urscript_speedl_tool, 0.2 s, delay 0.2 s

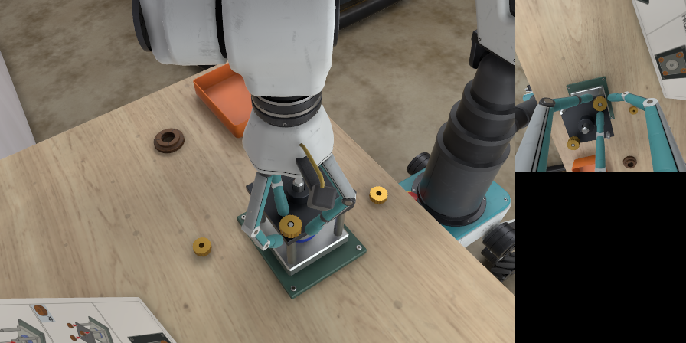R 5 469 280, 0 100 0, -98 0 21, 35, tips 0 -24 200, 21 12 199, -21 12 200. Camera 594, -6 79 61, 100 8 0

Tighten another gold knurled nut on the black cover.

speedl(in_tool([0.000, 0.000, 0.000, 0.00, 0.00, -2.04]), a=5)
rq_move(204)
set_thumb([0.000, 0.000, 0.000])
set_index([0.000, 0.000, 0.000])
set_middle([0.000, 0.000, 0.000])
